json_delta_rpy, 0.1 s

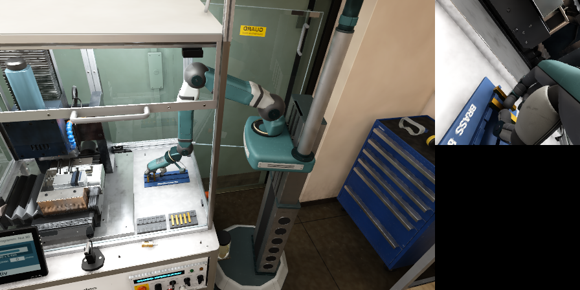R 572 46 980, 23 -11 -97, 95 24 20, 0, tips 18 35 106, 19 54 108, 7 44 67. Base. Camera 323 1013 1958, -4 -79 -62, -100 0 7

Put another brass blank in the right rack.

{"arm": {"position": {"x": -13.1, "y": 14.6, "z": 8.6}, "rotation": {"roll": 2.1, "pitch": 0.2, "yaw": -0.3}, "middle": {"middle_x": 0.0, "middle_y": 0.0, "middle_z": -1.4}}}
